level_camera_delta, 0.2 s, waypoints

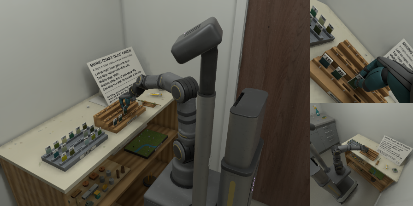R -182 650 1187, -10 99 6, -85 -12 51, 0, tips 12 35 104, 17 43 105, 3 43 105. Base. Camera 1535, -1 46 89, 100 3 0

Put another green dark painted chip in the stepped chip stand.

R500502500499499501501t505532480i498477487m502487492
